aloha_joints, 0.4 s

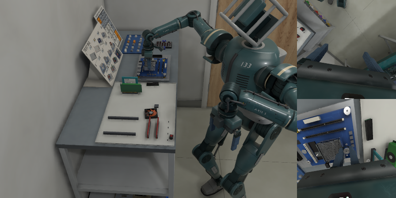R joints 76 110 -87 102 -88 78 -155, 252 -592 942, 0 0 -100, 56 83 0, 19. L joints 106 58 -84 108 105 -105 53, 413 262 1115, 0 0 -100, 0 100 0, 110. Torso joints 411. Base. Camera 1015 811 1916, -37 -70 -62, -87 50 -4
[1.851, 1.009, -1.470, 1.891, 1.827, -1.840, 0.925, 1.00, 1.322, 1.925, -1.524, 1.774, -1.527, 1.367, -2.698, 0.17, 0.411, 0.000, 0.000, 0.000]

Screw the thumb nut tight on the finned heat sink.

[1.848, 1.009, -1.472, 1.893, 1.824, -1.837, 0.925, 1.00, 1.340, 1.917, -1.539, 1.769, -1.535, 1.373, -2.259, 0.08, 0.412, 0.000, 0.000, 0.000]
